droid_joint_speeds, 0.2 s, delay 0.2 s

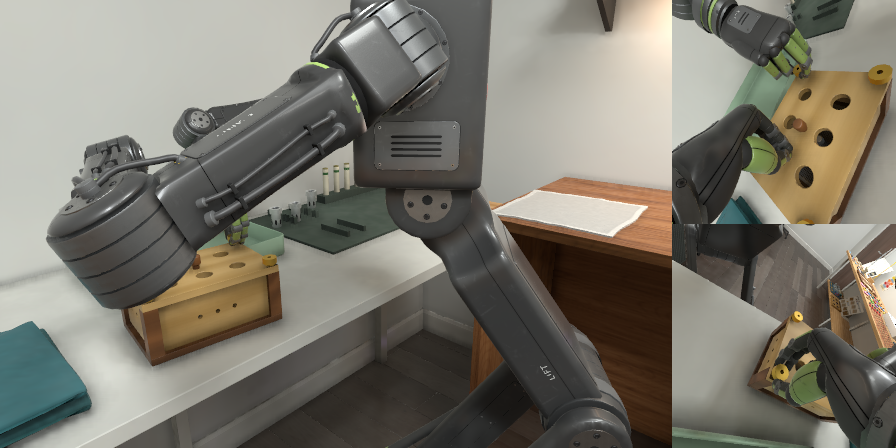R joints 70 30 -83 93 108 -80 -79, 376 -55 882, 0 -1 -100, -74 68 -1, 17, tips 14 32 124, 24 65 125, 7 64 125, -10 40 60, -21 40 55. L joints 53 48 -66 110 78 -58 -21, 418 100 880, 0 -1 -100, -27 96 -1, 0, tips 12 -43 123, 18 -50 125, 4 -48 124, -10 -43 56, -22 -41 51. Torso joints 435. Base. Camera -26 768 1192, 22 -92 -31, -97 -22 -3

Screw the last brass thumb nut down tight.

[-0.11, 0.44, -0.06, 0.72, -1.00, 0.90, 2.06, 0.97, 0.000, 0.000, 0.000, 0.000, 0.000, 0.000, 0.000, 0.000, 0.000, 0.000, 0.005, -0.006, -0.001, 0.003, -0.005, 0.00, 0.00, 0.00, 0.00, 0.00, 0.00, 0.00, 1.00, 0.000, 0.000, 0.000, 0.000, 0.000, 0.000, 0.000, 0.000, 0.000, 0.000, 0.000, 0.000, 0.000, 0.000, 0.000, 0.000, 0.000, 0.000, 0.00]
